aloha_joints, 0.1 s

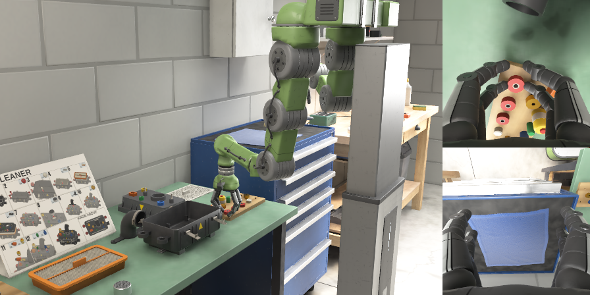R joints 47 17 83 17 109 160 -28, 422 -561 1157, 0 0 -100, 0 100 0, 126, tips 18 -74 147, 18 74 147, -18 74 147, -18 -74 147. L joints -26 12 -10 94 141 118 2, 426 26 810, 0 0 -100, 96 26 0, 18, tips 18 17 146, 18 -17 146, -18 -20 147, -18 20 147. Torso joints 811. Base. Camera -571 1535 1480, 55 -81 -23, -83 -56 1
[-0.457, 0.210, -0.178, 1.643, 2.453, 2.060, 0.030, 0.14, 0.018, 0.017, 0.146, 0.018, -0.017, 0.146, -0.018, -0.020, 0.147, -0.018, 0.020, 0.147, 0.816, 0.299, 1.456, 0.289, 1.903, 2.800, -0.484, 1.00, 0.018, -0.074, 0.147, 0.018, 0.074, 0.147, -0.018, 0.074, 0.147, -0.018, -0.074, 0.147, 0.811, 0.000, 0.000, 0.000]

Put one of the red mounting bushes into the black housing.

[-0.459, 0.211, -0.177, 1.643, 2.451, 2.064, 0.030, 0.00, 0.018, 0.000, 0.137, 0.018, 0.009, 0.133, -0.018, 0.009, 0.133, -0.018, -0.009, 0.133, 0.816, 0.300, 1.456, 0.289, 1.903, 2.800, -0.484, 1.00, 0.018, -0.074, 0.147, 0.018, 0.074, 0.147, -0.018, 0.074, 0.147, -0.018, -0.074, 0.147, 0.811, 0.000, 0.000, 0.000]
